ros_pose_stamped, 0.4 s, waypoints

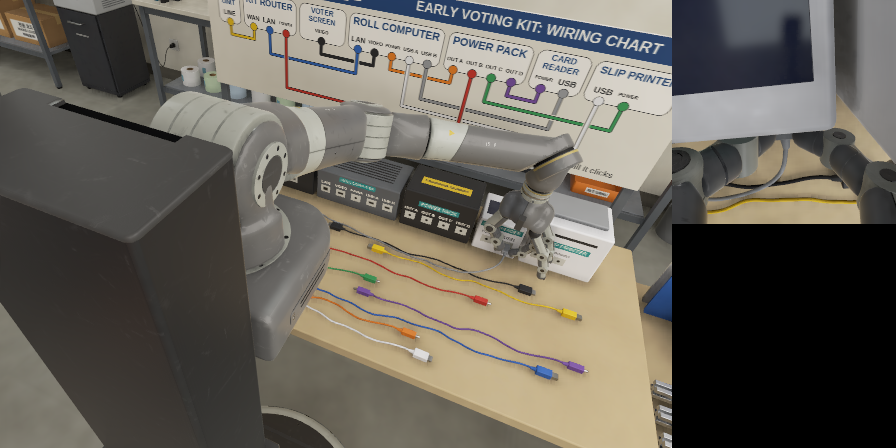R 622 -388 55, 10 2 -100, -17 -98 -3, 11, tips 0 -18 175, 30 95 176, 0 16 177, -30 95 176. Base. Camera -259 -246 775, 71 25 -66, 38 -92 6
pose: {position: {x: 0.6216, y: -0.3884, z: 0.0551}, orientation: {x: -0.995, y: 0.088, z: -0.047, w: 0.013}}
gripper: {position: 0.0113}
thumb: {thumb_x: 0.0000, thumb_y: -0.0182, thumb_z: 0.1753}
index: {index_x: 0.0303, index_y: 0.0952, index_z: 0.1762}
middle: {middle_x: 0.0000, middle_y: 0.0164, middle_z: 0.1773}
ring: {ring_x: -0.0303, ring_y: 0.0946, ring_z: 0.1757}
base: {forward: 0.0000, left: 0.0000, turn_left: 0.000}

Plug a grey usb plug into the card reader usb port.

pose: {position: {x: 0.6227, y: -0.3879, z: 0.0554}, orientation: {x: -0.995, y: 0.083, z: -0.050, w: 0.013}}
gripper: {position: 0.0004}
thumb: {thumb_x: 0.0000, thumb_y: -0.0122, thumb_z: 0.1733}
index: {index_x: 0.0303, index_y: 0.0964, index_z: 0.1750}
middle: {middle_x: 0.0000, middle_y: 0.0075, middle_z: 0.1743}
ring: {ring_x: -0.0303, ring_y: 0.0955, ring_z: 0.1756}
base: {forward: 0.0002, left: 0.0000, turn_left: 0.000}
